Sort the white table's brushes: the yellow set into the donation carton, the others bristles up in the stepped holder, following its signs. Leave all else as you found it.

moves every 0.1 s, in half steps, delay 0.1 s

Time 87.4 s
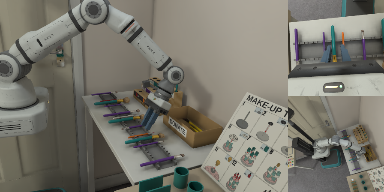C520 R504615466453585477457500590026e458510483

R498506494499500502500
hold
hold
R500522500
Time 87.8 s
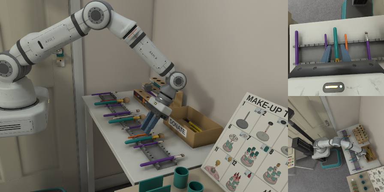C520 R503617464451584477458500591026e459511483

R498542501
R500552500500502500500
R500542500
R500526500
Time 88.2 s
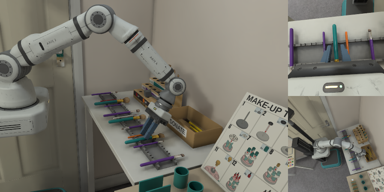C520 R503625464450584477459500591026e462517482

hold
hold
R498500501500500500474
hold
hold
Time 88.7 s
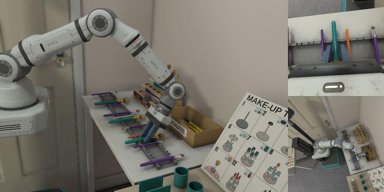C520 R503627464450584477459500591026e462517482

R500498500
hold
hold
hold
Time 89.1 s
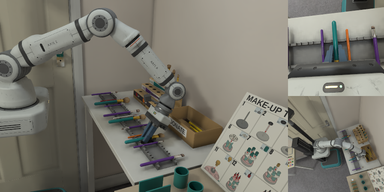C520 R503627464450584477459500591013e462517482

hold
R500480500
R501458502
R501436518502498491500
R506430540504494484500
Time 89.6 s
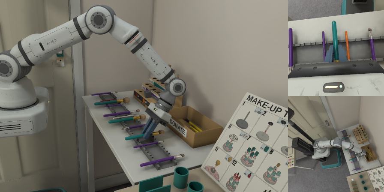C520 R503620465452585478458501591013e459512483

R509430564505492475500
R510438581507492469500
R511446591510492464500
R511452591510490464500
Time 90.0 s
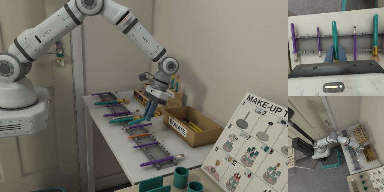C520 R505607481473594479454506588013e448496491

R515458590512492463500
R515462592514492462500
R513464592514492464500
R513466592514494464500
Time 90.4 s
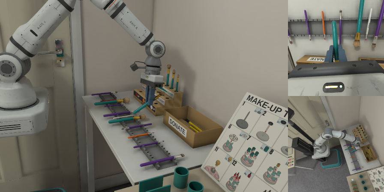C520 R508599499499599486451512586013e436485497

R516468593517494466500
R516468593519494465500
R516468595521494466500
R516470595521494466500
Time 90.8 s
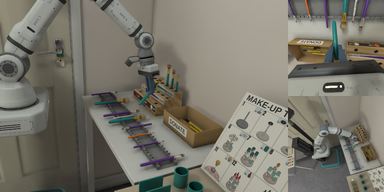C520 R512593519524597499450513586013e427479502

R519472597521496466500
R519472599524496468500
R520472601524496470500
R521472602524496470500
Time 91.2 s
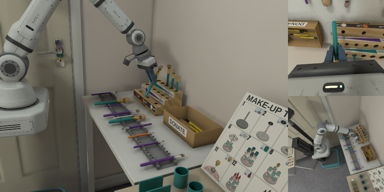C520 R516587539545588514451512586013e422477506

R523474604526496469500
R526476605526496469500
R528478606529496470500
R531480608527496473500
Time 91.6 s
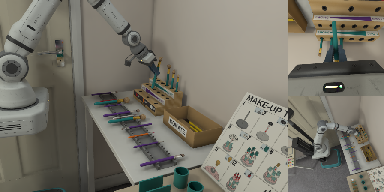C520 R521582560562573530451506587013e422478512

R535484600526498475500
R537488587523498478500
R536496564516498483500
R532502543509498489500
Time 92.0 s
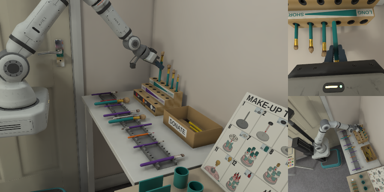C520 R529579578571557541450500586013e427484519

R519502521
hold
hold
hold
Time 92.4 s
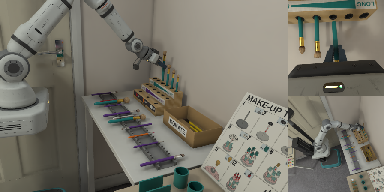C520 R531580581572555542449500586013e429486521

R501508498
R501516498
R499524498
R500524500
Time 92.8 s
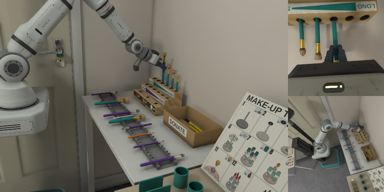C520 R531583580572555542449500586013e430487522

R500530500
R500538500
R500540500
R499536498
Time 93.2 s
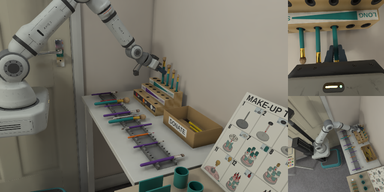C520 R532590581572555542449500586013e433491524

R499522498
hold
hold
hold
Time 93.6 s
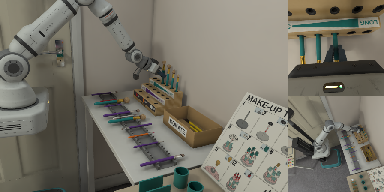C520 R532593580572555542449500586013e435492524

R498500501500500500514
hold
hold
hold
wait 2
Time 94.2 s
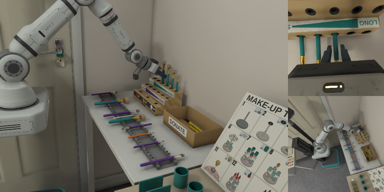C520 R531593581572555542449500586027e435492524

hold
hold
R484488490
R468480478499500502500
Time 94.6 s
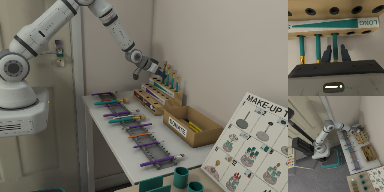C520 R531593580572555542449500586027e434492524

R452484458493500511500
R447496441485502519500
R447508428479502527500
R448514424476502532500
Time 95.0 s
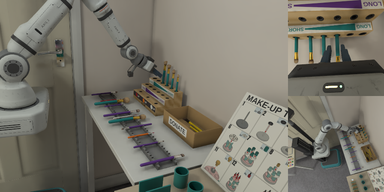C520 R521591571567564538450501587027e427483518

R450518425475502535500
R455520428475502535500
R457522427477504534500
R459522427477504534500
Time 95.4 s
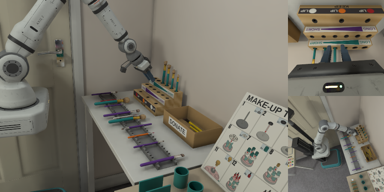C520 R511594556550583525451504587027e423479513

R461522428477504534500
R463522432477502534500
R463522434479504536500
R464522436479504536500
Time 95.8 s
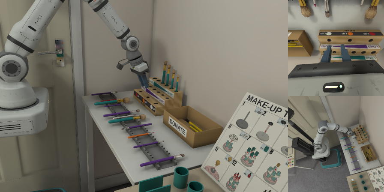C520 R503599542529595510451506587027e425479510

R466522437479504536500
R467524439479504536500
R467524441482504537500
R467524441482504537500
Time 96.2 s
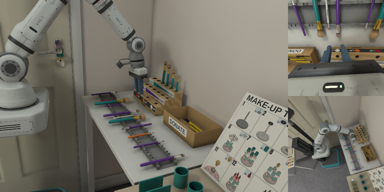C520 R496603529504600496453505588027e430483508

R470524442482506537500
R471524444484506536500
R472526448484506536500
R472526448486504536500
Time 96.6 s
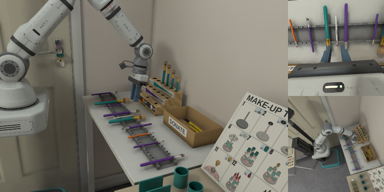C520 R490608517478596485455503589027e439489507

R473528454487504533500
R478528461488506531500
R485526471490504524500
R490524480493502519500
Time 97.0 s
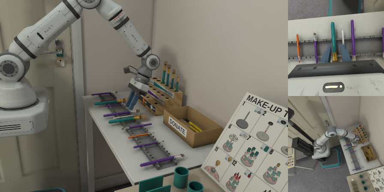C520 R485614509456587478458501591027e448498506

R495514489
R497506497
hold
hold
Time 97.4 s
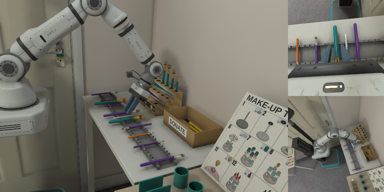C520 R484616507450584477458500591027e450501506

R501522502
R501542502
R499550502
R500542500500502500500
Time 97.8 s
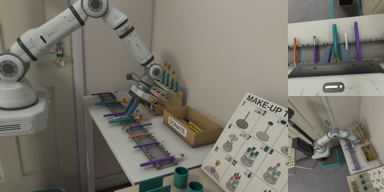C520 R484622507451584477458500591027e452505507

R498526501
R500510500
hold
R500498500500500500474
